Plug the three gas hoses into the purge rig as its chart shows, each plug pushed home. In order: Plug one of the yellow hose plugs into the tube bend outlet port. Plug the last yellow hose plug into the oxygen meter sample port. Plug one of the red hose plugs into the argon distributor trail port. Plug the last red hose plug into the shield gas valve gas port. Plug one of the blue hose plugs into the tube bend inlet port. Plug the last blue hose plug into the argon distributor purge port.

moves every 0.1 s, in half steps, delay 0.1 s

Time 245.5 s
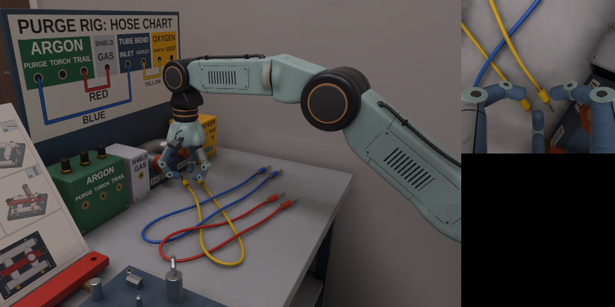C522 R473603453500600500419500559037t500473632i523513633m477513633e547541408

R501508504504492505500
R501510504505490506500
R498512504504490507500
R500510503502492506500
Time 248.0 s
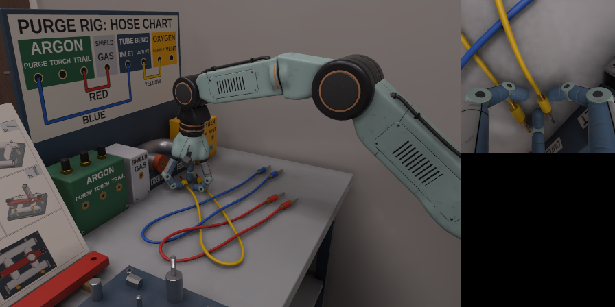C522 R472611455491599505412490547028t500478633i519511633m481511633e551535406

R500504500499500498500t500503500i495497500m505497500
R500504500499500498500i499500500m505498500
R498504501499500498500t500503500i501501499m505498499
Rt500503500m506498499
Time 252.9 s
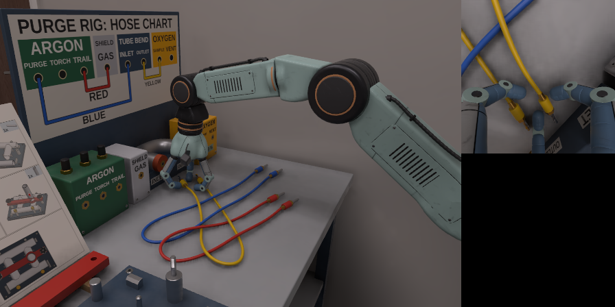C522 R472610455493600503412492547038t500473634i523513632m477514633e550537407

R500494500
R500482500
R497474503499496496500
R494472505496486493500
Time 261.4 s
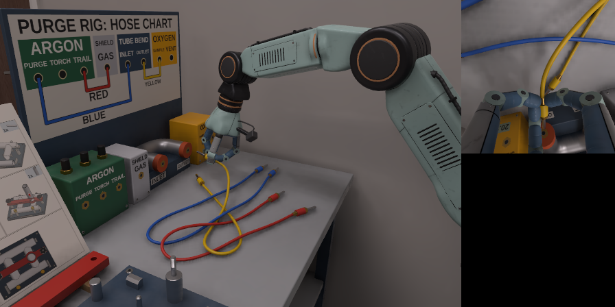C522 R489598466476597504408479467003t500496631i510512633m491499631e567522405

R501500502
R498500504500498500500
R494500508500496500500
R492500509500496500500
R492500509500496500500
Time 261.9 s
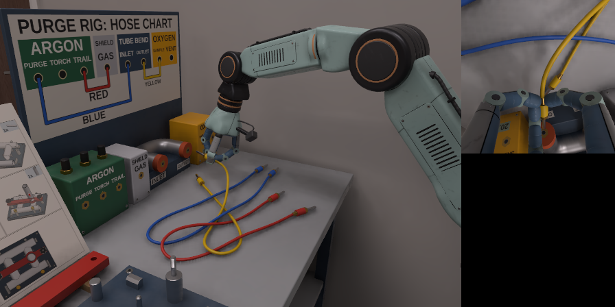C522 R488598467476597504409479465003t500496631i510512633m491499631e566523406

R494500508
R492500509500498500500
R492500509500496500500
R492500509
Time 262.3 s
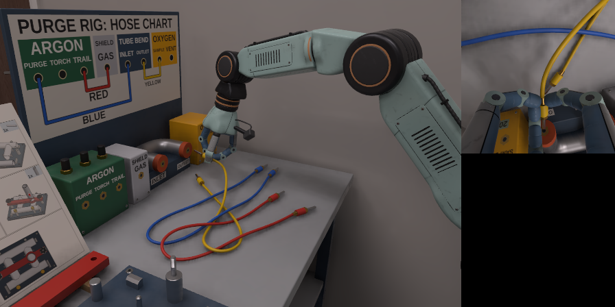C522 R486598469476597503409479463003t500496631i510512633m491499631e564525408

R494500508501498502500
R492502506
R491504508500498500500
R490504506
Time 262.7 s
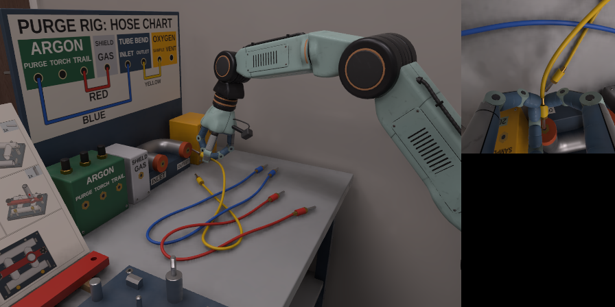C522 R485598471476597504410479462003t500496631i510512633m491499631e563527409

R491504505
R491504505
R490504506
R490502506
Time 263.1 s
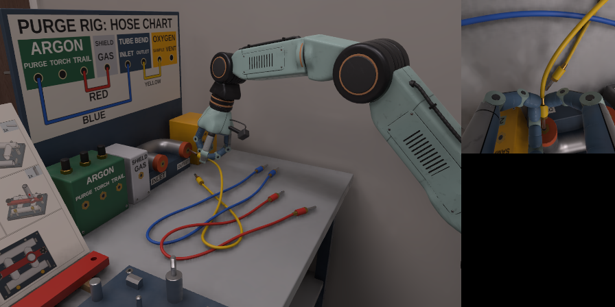C522 R483599472476597503410479461003t500496631i510512633m491499631e561530411

R492502506
R495502504
hold
hold
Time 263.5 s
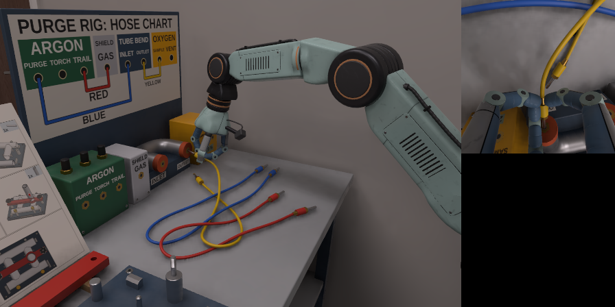C522 R481599473476597503410479461004t500496631i510512633m491499631e560531412

hold
hold
R501496504501496502500
R502492509501492504500
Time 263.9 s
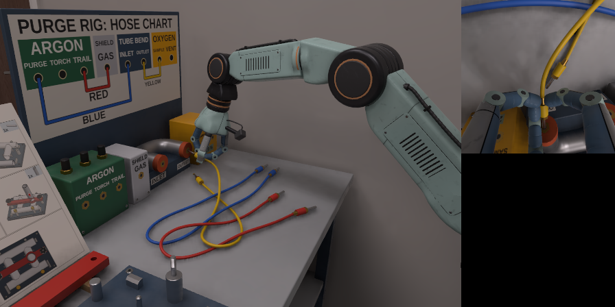C522 R481599473476597503410479461004t500496631i510512633m491499631e560531412

R501488510499490508500
R499486508500490513500t500515487i480482479m524492480
R497488505500490516500t500517485i478481476m526491477
R493494504501492517500t500519483i476480472m527490474
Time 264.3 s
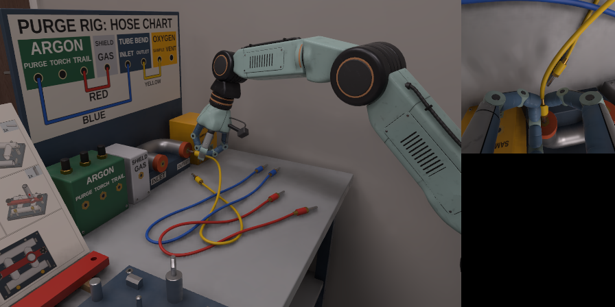C522 R481597475470595502414474455003t500496631i510512633m491499631e562530412

R488498505501494517500m528490473
R488496505501496520500i476480471
R488498505501498520500
R491498505500498518500
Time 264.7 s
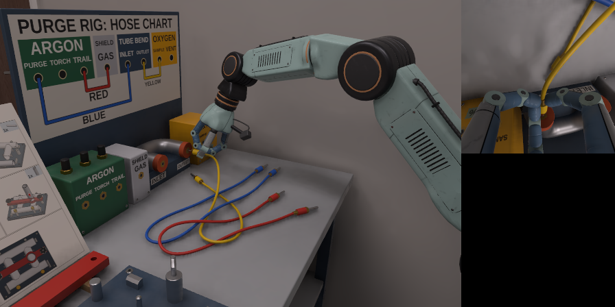C522 R479597476457590501421462451003t500496632i510512633m491499631e565527412

R488496505501500520500t500520482
R485496504501500520500
R481496508500500518500
R475498511501500517500
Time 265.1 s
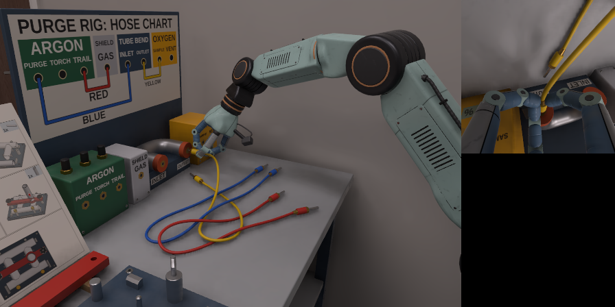C522 R478597476446584501426454451004t500495632i510512633m491499631e567525411

R473498512502500512500
R481496508
R484494506
hold
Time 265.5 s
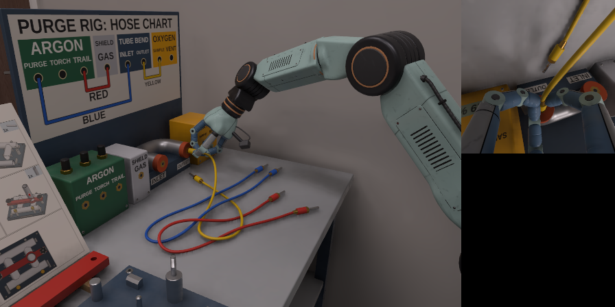C522 R476597478441580500430449450004t500495632i510512633m491498632e567526412

hold
R490496503t500518484i477483475m524491476
R497498500t500503493i489490487m510498489
R502498499500500500500t500485499i505500497m492508499
R506500498499500498500t500479502i512504500m485513501
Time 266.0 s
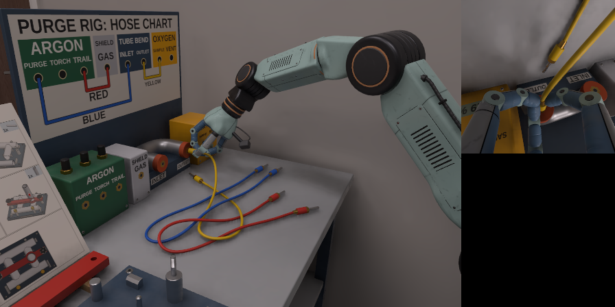C522 R476597477440580501430448450004t500494632i510512633m491498631e567525412

R510500497t500480504i514504501m485513504
R509500495t500490502i513502502m487512504
R506498495i505499501m495508502
R509492495i501499500m500504500
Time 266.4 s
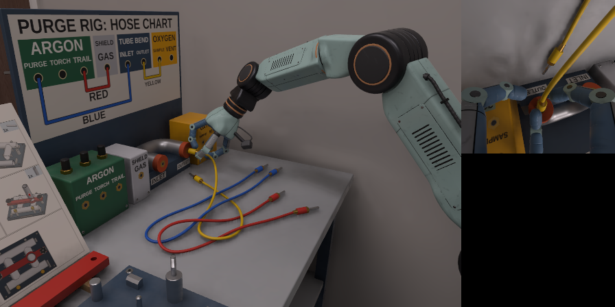C522 R477596477441580501430449451039t500473633i524514633m475511633e569524411

R516476491499500490500m502501500
R522460486499500480500
R524450479500500472500m501499500
R525446477500500469500
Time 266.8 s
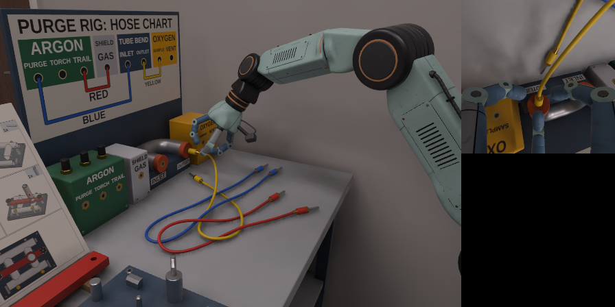C522 R482590474448586500425455451039t500473633i524514633m476514633e570522408

R520454480500500472500
R514466486499500477500
R506484492500500487500
R502496496
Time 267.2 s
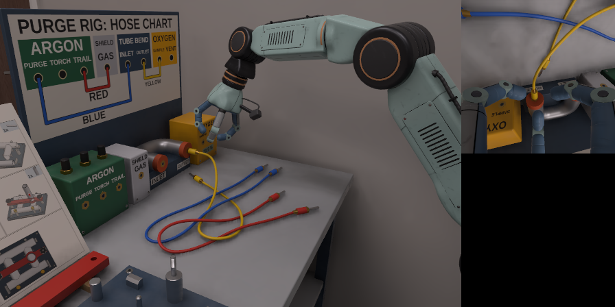C522 R486581470465594500418470451038t500473633i524514633m477513633e568522407

hold
hold
R496502495500498497500
R491502486503496495500
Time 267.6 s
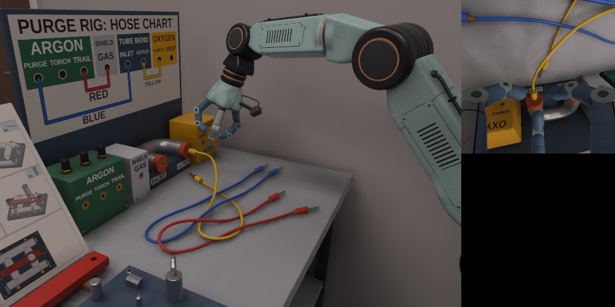C522 R486582470466594500418471450038t500473633i524514633m477513633e568522407

R484504474506494492500
R479506463508492491500
R475510455510492487500
R474514454511490485500
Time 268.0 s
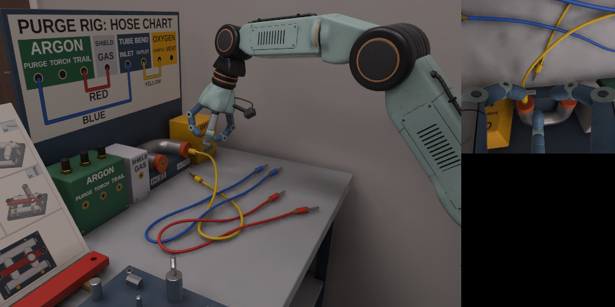C522 R483583464472596503419478445038t500473633i524514633m477513633e566522405

R474520457510490487500
R477526460509492489500
R479534463509492489500
R480538464511492491500
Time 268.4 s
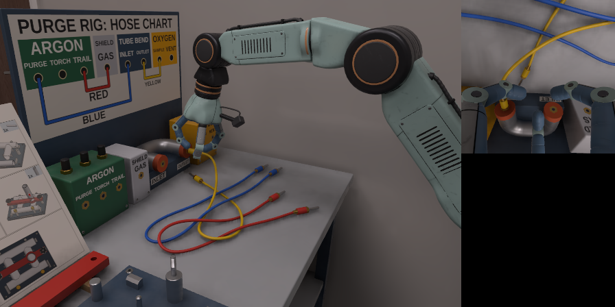C522 R477588454481598509422491439038t500473633i524514633m477513633e562523401

R483540467509492492500
R486542470508494494500
R489546481503496495500
R494550490502498496500
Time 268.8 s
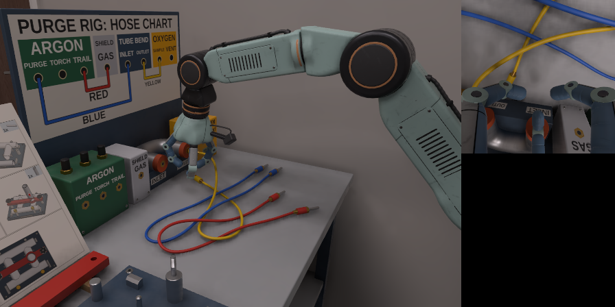C522 R474597448486598515425499434038t500473633i524514633m477513633e559524397

R501550504499500496500
R507540518
R514524532496502498500
R519508544493502495500
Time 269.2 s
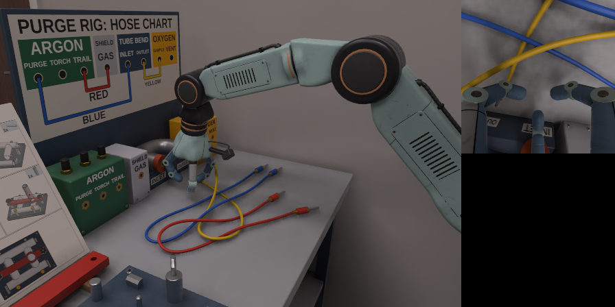C522 R475607450489598514425501434038t500473633i524514633m477513633e556526399

R516500550491504492500
R510500546488504489500
R505500537489502491500
R502500524492502494500t500501499
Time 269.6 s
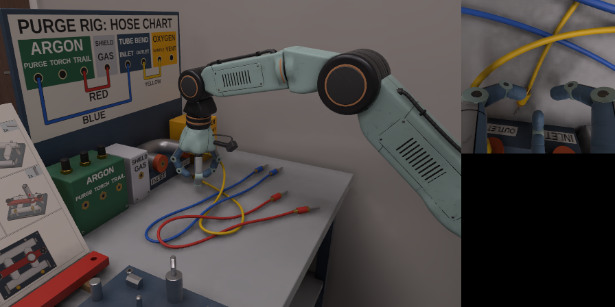C522 R478607459495600507423500436038t500473633i524514633m477513633e553533406

R501500510
R500500503
hold
hold
R500502503501496502500t500499500
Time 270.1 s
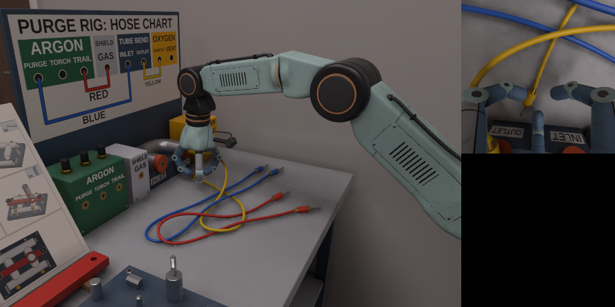C522 R478607461497600504422500437037t500474632i524514633m477513633e551537409

R501502504504488507500
R501504507503484510500
R501506507505486509500
R501510507505486509500t500500501
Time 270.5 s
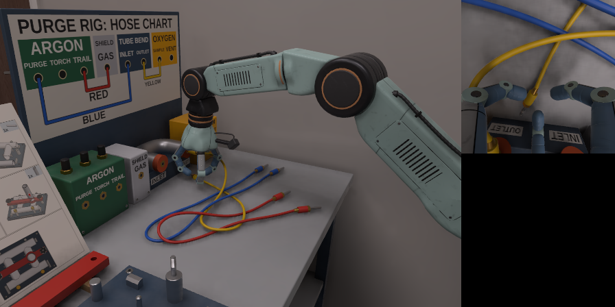C522 R478607462492599506427498432038t500474632i524514633m477513633e553534408

R501510504504488507500
R500510503
R498512501
R498514501498498501500t500499500
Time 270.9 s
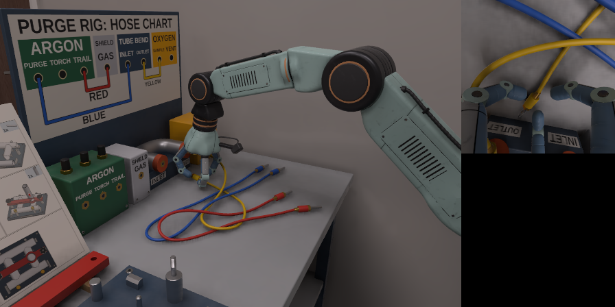C522 R478609463487599508432497427038t500474633i524514633m477513633e556532407

R501514502
R501514502
R501498502
hold
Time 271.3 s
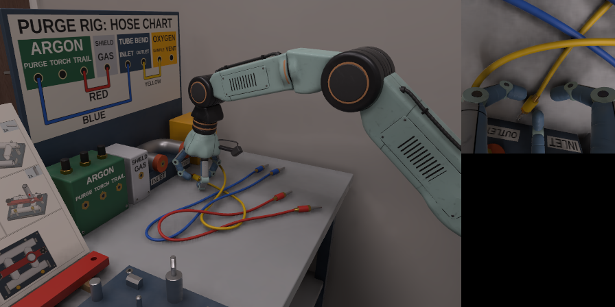C522 R478611463486599508433497426037t500474633i523514631m477513633e555532407

hold
hold
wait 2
R503502503t500505500i496498500m505497500
R504504505499500498500
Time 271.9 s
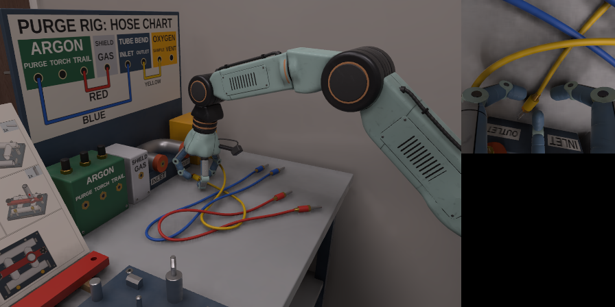C522 R478610463486599508433497426038t500474633i523514632m477513633e555532407

Ri496497500m505497500
R501504504496500498500t500503500i496497500m505497500
R501504504495500497500i496497500m505497500
R500506503495500497500t500503500i496498500m505497500
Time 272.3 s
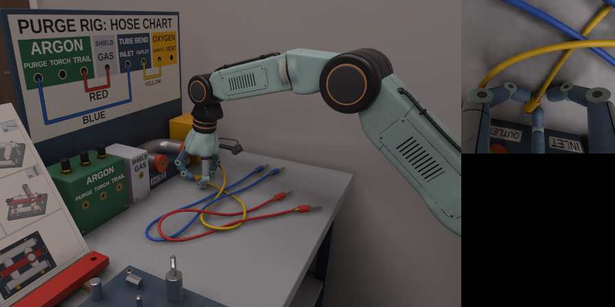C522 R478611464488599507432497426025t500480633i518510632m483510633e555533408

Rt500503500i496498500m505497499
R501504502499500498500t500499500i496498500m501500499
Ri496498500
R500506500497500500500i496498500
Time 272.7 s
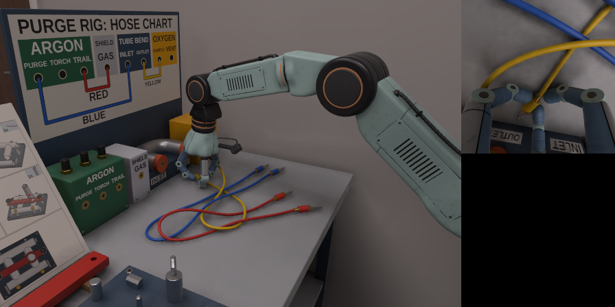C522 R478611464490599507432498426018t500481633i514508633m486509633e554534409

Ri496498500
Ri496497500
Rt500504498i496497497m504497497
Rt500513493i486491488m515491489
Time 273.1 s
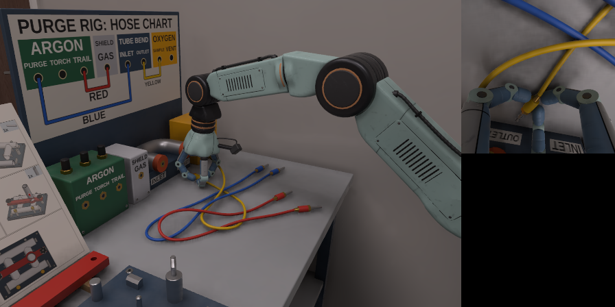C522 R478611464491599506432498426016t500480633i510506633m486509632e554535409

R501504502497500500500t500520487i478487477m523486479
R501504502496500495500t500522484i477486474m523485476
R500504500495500494500i480486478m520484478
R500504500494500492500t500521485m520484479
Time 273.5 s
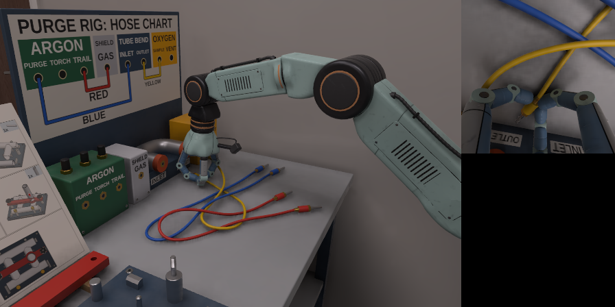C522 R479612464493600505432499426007t500484631i505505629m493508629e553536409

R500504500494500492500
Rt500521485i479485477m521483478
hold
hold
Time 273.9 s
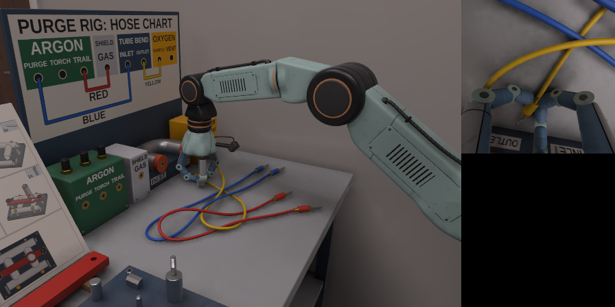C522 R479612464497600503432500426006t500484632i505505630m494508630e551539411

R502490499t500522484i478485476m521483476
R505474493
R511448485
R517424480
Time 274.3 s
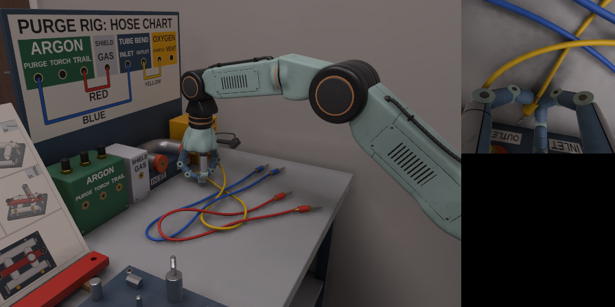C522 R480606462497600502432500427006t500484632i505505630m494508631e553536410

R532416491497494497500
R547420510496488495500
R562438534498480501500
R572462554505472509500t500523483i477485475
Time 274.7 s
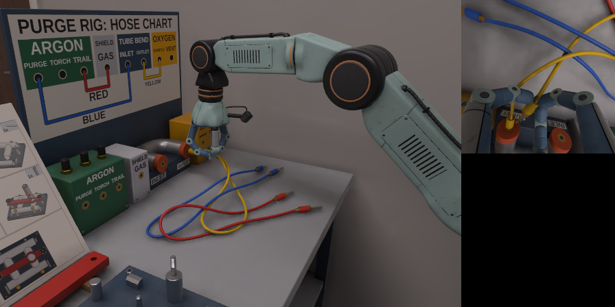C522 R490590464497600501439499421006t500484632i505505631m494508631e559529408

R572492567509468514500
R565514571511468517500
R548542567510476515500
R528558558507484512500t500523482m522482474
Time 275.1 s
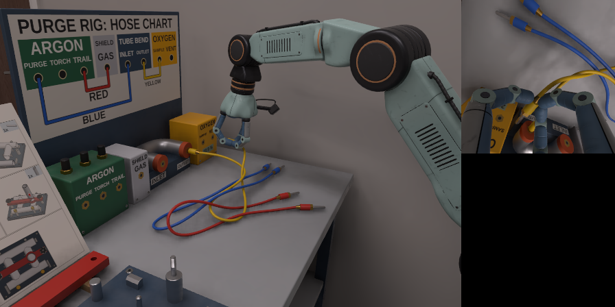C522 R503592479484599506458499409006t500485633i505505631m494508631e569523409

R489548549505490509500
R458528540504496507500
R455514527502500506500
R470506514
